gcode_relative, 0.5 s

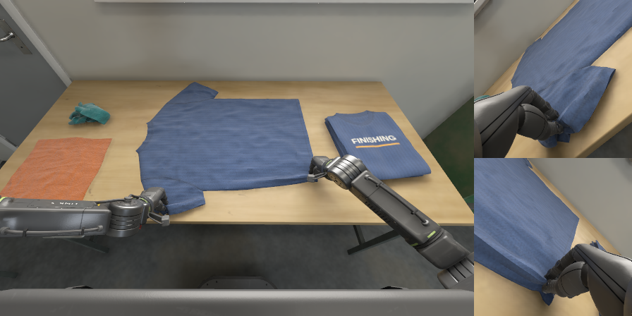R 489 -269 818, 0 0 -100, 100 0 0, 0, tips 12 31 106, 18 43 106, 4 44 106, -11 38 102, -23 40 92. L 371 236 819, 0 0 -100, -100 1 0, 0, tips 12 -33 105, 19 -44 106, 3 -42 105, -10 -38 103, -23 -40 91. Base. Head 0 54. Camera 127 0 1430, 58 0 -82, 0 -100 0

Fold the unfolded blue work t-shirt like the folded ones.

T1 G91 G1 X-26.4 Y0.7 Z12.5
T2 G91 G1 X-27.0 Y0.0 Z21.1 A0.0 B0.0 C0.3 S0.0
